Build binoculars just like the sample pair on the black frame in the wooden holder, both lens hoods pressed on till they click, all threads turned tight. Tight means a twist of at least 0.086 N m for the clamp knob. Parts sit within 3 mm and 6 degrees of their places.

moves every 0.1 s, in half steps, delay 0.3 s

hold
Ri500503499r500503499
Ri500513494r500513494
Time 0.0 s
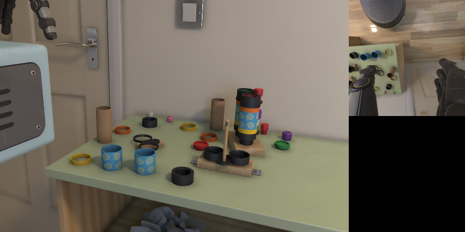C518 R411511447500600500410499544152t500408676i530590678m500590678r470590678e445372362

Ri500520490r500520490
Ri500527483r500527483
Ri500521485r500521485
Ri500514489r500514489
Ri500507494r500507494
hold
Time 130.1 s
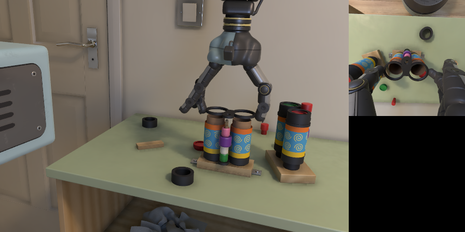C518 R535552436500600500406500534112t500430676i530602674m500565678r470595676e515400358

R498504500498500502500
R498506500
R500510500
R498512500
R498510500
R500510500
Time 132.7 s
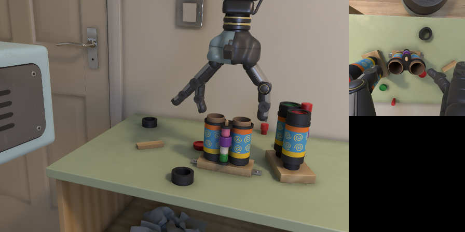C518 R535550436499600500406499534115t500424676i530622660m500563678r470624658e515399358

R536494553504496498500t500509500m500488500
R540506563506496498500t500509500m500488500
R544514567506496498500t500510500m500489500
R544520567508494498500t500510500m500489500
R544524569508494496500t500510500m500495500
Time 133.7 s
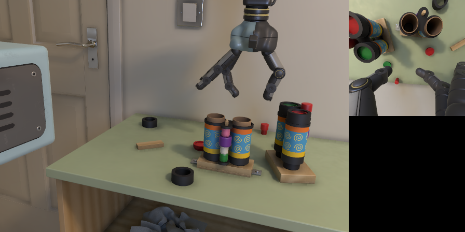C518 R551547462502600507404500527058t500451676i530622659m500533678r470625657e521413367

R542532567508494496500t500502500i500501499m500494499r500499501
R542536565508494496500t500501500i500503497m500499500r500500499
R542538563510494498500t500505500m500501500
R540540561510494498500r500501499
R538542557508496496500t500505500i500503497
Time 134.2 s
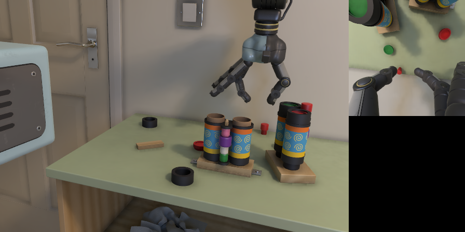C518 R563555480503599514402499522042t500463676i530622660m500528678r470625657e526430376

R532546549506498496500t500502499i500502498m500496499r500503497
R521546535504498498500t500501500i500503497m500500501r500503497
R515540520i500505496m500501500r500504496
R506530510t500501500
R500518504502500498500m500501500
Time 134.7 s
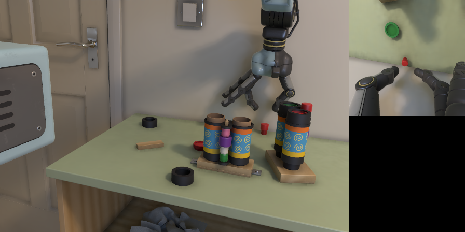C518 R573566495503598520402500518037t500468676i530621660m500528678r470622660e527452385

R500508500i500501499r500503497
Rr500503497
R500500500
Rr500503497
hold
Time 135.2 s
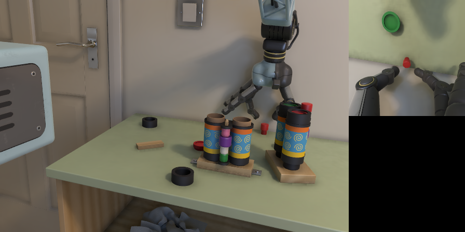C518 R575572498504598521401500517037t500468676i530625657m500529678r470621660e527460387

hold
R500510500r500503497
R500524500
R498534500r500503497
R500534500m500499500r500506494
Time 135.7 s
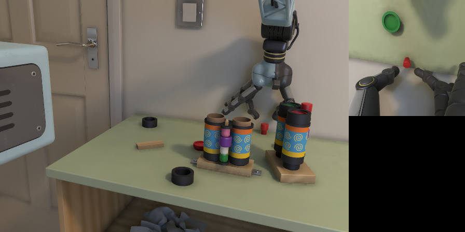C518 R575573498504598521402500517037t500469675i530625657m500529678r470619662e527460387

R500524500t500504500m500496500r500507494
R500516500m500495500
R500508500t500504500m500495500
Rt500504500m500495500
Rt500504500m500495500
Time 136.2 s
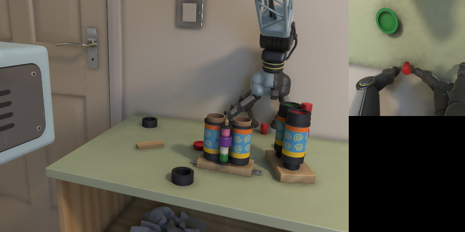C518 R575580498504598521402500517033t500470675i530625657m500527678r470621661e527465388

Rt500504500m500495500
Rt500504500m500495500
Rt500499500m500499499
Rt500502499i500497503m500495498r500499501
R500488500t500504499i500493506m500493497r500494505
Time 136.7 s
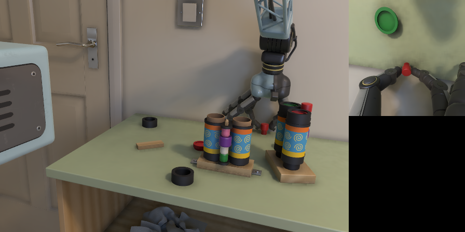C518 R575581498504598521402500517022t500475676i530625657m500521678r470624657e527466389

R500472498i500493506r500491507
R496450490500494500500i500492506r500492507
R487434480500486502500i500492506r500492506e515438466
R477426461500472502500i500492506r500492506e524418445
R464428439500460500500i500492505e532408429
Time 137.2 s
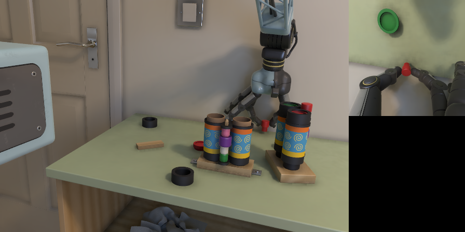C518 R575577498504598521401500517020t500476676i530619662m500519678r470617663e527463388

R456436425500450500500e534410419
R452444419500446502500i500495503r500498501
R449452416498446504500i500494503
R447456414498446502500
R445458412498446502500i500495502r500497501
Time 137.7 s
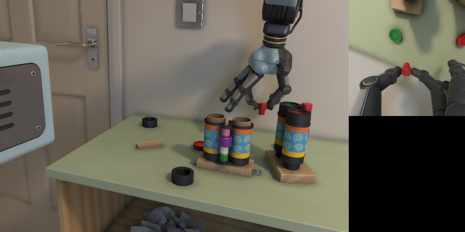C518 R566559484498598522401502484020t500476676i530607670m500519678r470609670e533442374

R445462412498446502500
R447466412498444504500r500496502
R447466412498444504500t500504498r500495503
R445468410498446502500
R443470410500446502500
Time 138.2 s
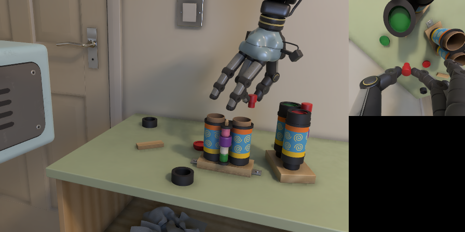C518 R553549461489598518420502440020t500476676i530600673m500519678r470605671e539425353

R445476414500450502500
R449484418498458502500e514490432
R458498433498472502500e522512439
R471514453498484502500e521518457
R483526473
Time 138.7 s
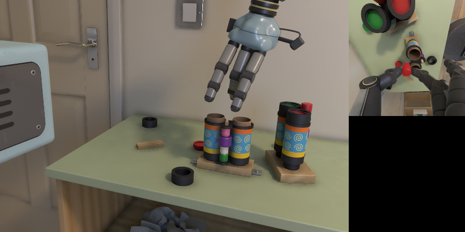C518 R539541438482598511456502410020t500476675i530600673m500519678r470600674e541415333

R492528490498498502500
R498522498
hold
hold
R498498500
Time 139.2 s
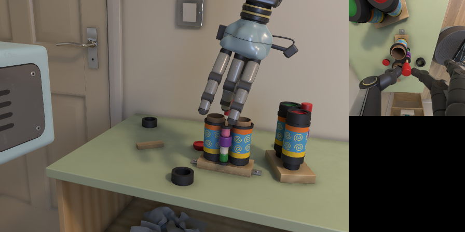C518 R533546429481598508466501406020t500476675i530600673m500519678r470600674e545417324

hold
R498502500
R496504500498500500500
R496506500
R500508500
R500508498
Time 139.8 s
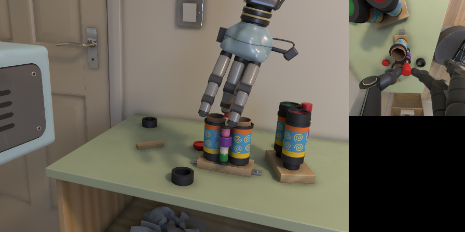C518 R533546429480598508466501406020t500476675i530600673m500519678r470600674e545418325

R500508498
R500508500
R500506500
R500504500
R500504500
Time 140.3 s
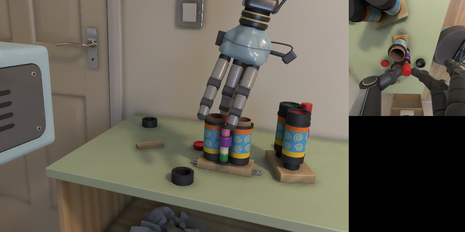C518 R533548429480598507466500406020t500476675i530600673m500519678r470600674e545419326

R500504500
R500504500
hold
R500500500
hold
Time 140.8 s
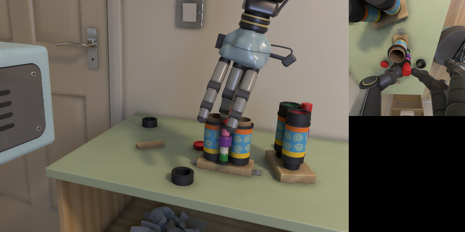C518 R533550429480598507466500406020t500476675i530600673m500519678r470600674e546420327

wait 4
R500500500500502500500t500503500m500496499
R500500500500506500500t500501500m500499500
R498500500500508500500t500499500m500501500
R498500500500508498500
R498498500496506488500t500499500m500501500
R498496502491506480500t500498500
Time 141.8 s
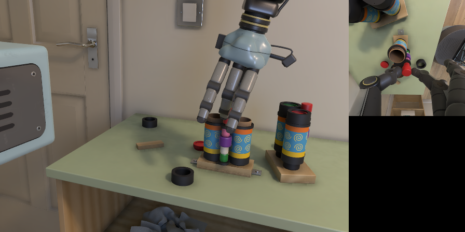C518 R533550429480598507464500407021t500476675i530600673m500520678r470600674e545420327

R496494504487506474500t500496500m500504500
R496494504487506474500
R498496504491504482500t500498500i500502499r500502499
Rt500499500i500512493m500503500r500513492
R502500498t500499500i500518489m500503500r500516490
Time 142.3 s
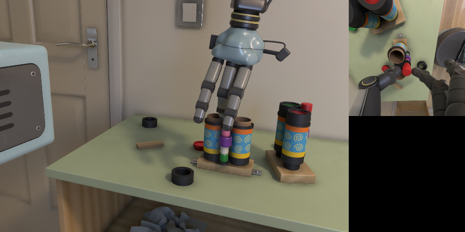C518 R533550429492600503458500409026t500473675i530600673m500522678r470600674e538412334

Ri500518488r500516489
Rt500501500i500514489m500498500r500514489
R502500498500504500500t500504500m500495500
R506500496500506500500r500506495
R504500498500506500500t500504500m500495500
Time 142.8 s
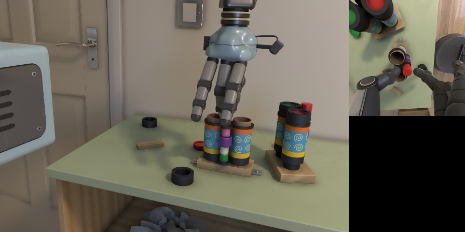C518 R533549429500600500456500410033t500471675i530616664m500527678r470615665e533408339

R500500500502506500500t500504500m500495500
R500500500500508500500m500495500
R500500500500510500500t500499501m500499500
R500500500500524500500t500507498i500499502m500487495r500497502
R500500500500540500500t500515494i500496504m500475489r500494505
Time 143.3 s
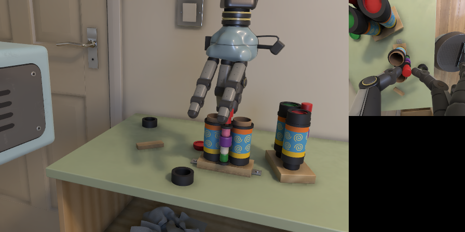C518 R533549429500600500453500412022t500475675i530624657m500521678r470625657e533407339

R500500500500560500500t500522491i500493506m500468484r500493506
R498500500500576500500i500493506r500492506
R500498500500588500500t500522491i500492506m500469485r500492506
R500498500500594500500i500492506r500492506
R500500500500598500500i500492506r500492505
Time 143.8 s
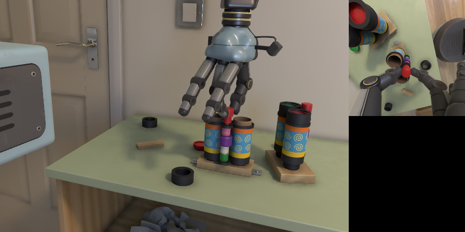C518 R533549429500600500429500430018t500477675i530621660m500518677r470620661e530405342

R500500500500600498500i500492505r500492505e463478529
R500500498498600498500i500492505r500492505
R502500500500602500500i500492505r500492505
R500500500500602500500i500492504r500492504
R500500500500604498500
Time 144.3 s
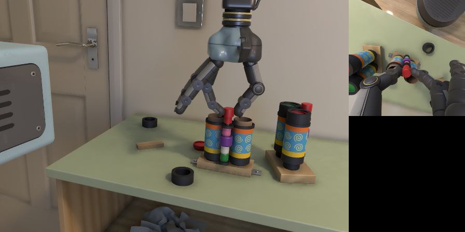C518 R533549429500600500400500508017t500477675i530609669m500518677r470607670e520398349

R500500500498604498500
R500500500500606500500i500496502m500468485r500497501
R502500498500606500500
R500500498498606498500
R498500500498606498500
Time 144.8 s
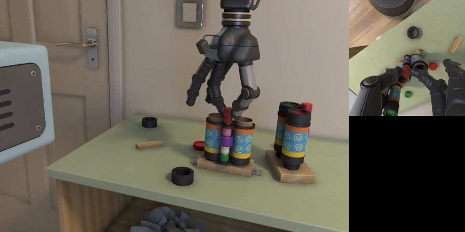C518 R533549429500600500449500586017t500477675i530598675m500518677r470597675e509393357

R498500500500608498500
R502500498500610500500
R500500498500610500500
R500500500498610500500
R498500500498610498500
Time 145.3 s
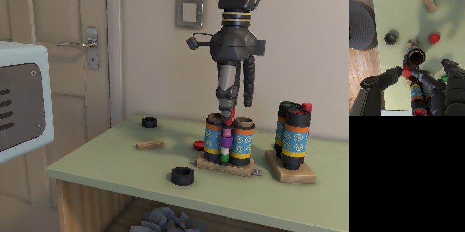C518 R533550428500600501552500585017t500477675i530595676m500518677r470595676e495391367

R500500500498612498500
R498498500500612498500
R500498500500610500500e461504527
R500498500500608500500
R500500500500606498500
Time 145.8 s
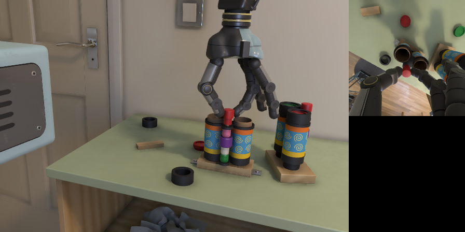C518 R533550428500600500599500510017t500478675i530595676m500518677r470595676e485391375

R498500500500606498500
R498500500498606500500
R502500500498606500500
R500500500500606498500
R498500500500604498500
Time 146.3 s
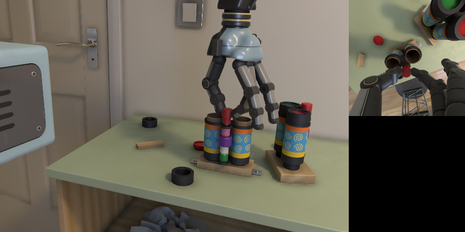C518 R533550429500600501563500422017t500478675i530595676m500518677r470595676e474393383

R500498500500602498500
R502498500500598500500
R500500498500590500500
R500500500500578498500t500511496m500483494
R500500500498560498500t500499500m500499500
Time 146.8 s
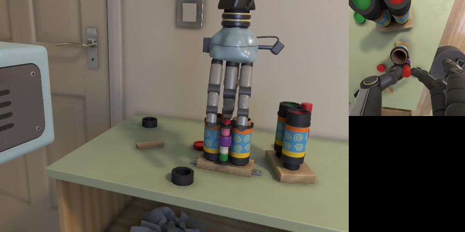C518 R533550429500600500472500404017t500478675i530595676m500518677r470595676e462398391

R500500500500540500500m500501500
R500500500500518500500
Rt500500499
Rt500499500m500500499
R500500500t500495500i500502499m500504500r500502499
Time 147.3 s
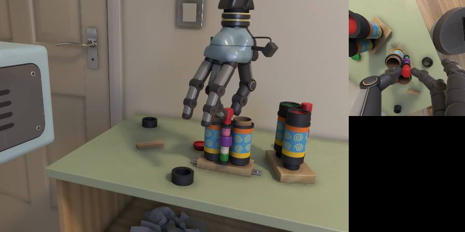C518 R533550429500600500420500440021t500476676i530595676m500520678r470595676e455403397

Rt500493500i500515492m500508500r500515492
Ri500520488r500517491
R500500500500488500500t500497500i500520487m500504500r500516490
R500500500500470500500t500500501i500514489r500515489
R500500498500446500500i500510492r500513490
